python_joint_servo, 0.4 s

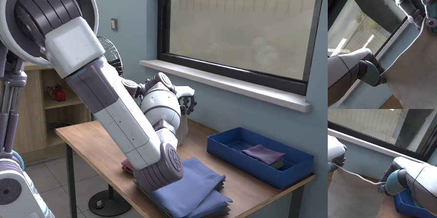R joints 40 19 -50 111 -12 -71 68, 690 59 169, 39 22 -89, 92 -14 37, 0, tips 21 44 154, 30 62 155, 5 61 155. L joints 66 56 -89 112 146 65 -88, 730 253 171, 72 23 -66, -70 18 -69, 0, tips 20 -45 155, 30 -63 155, 6 -61 154. Torso joints 537. Base. Camera -205 -988 619, 56 77 -31, 81 -59 2
right.servo_j([0.703, 0.334, -0.869, 1.937, -0.206, -1.240, 1.189])
right.gripper.move(0.000)
right.move_thumb(0.021, 0.044, 0.154)
right.move_index(0.030, 0.062, 0.155)
right.move_middle(0.005, 0.061, 0.155)
left.servo_j([1.150, 0.979, -1.547, 1.951, 2.544, 1.126, -1.544])
left.gripper.move(0.000)
left.move_thumb(0.020, -0.045, 0.155)
left.move_index(0.030, -0.063, 0.155)
left.move_middle(0.006, -0.061, 0.154)
torso.move(0.537)
base.move(0.000, 0.000, 0.000)

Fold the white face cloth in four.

right.servo_j([0.728, 0.335, -0.865, 1.836, -0.192, -1.153, 1.204])
right.move_thumb(0.023, 0.061, 0.149)
right.move_index(0.030, 0.054, 0.152)
right.move_middle(0.006, 0.057, 0.153)
left.servo_j([1.155, 0.913, -1.545, 1.840, 2.540, 1.082, -1.523])
left.move_thumb(0.023, -0.063, 0.149)
left.move_index(0.029, -0.053, 0.152)
left.move_middle(0.006, -0.058, 0.153)
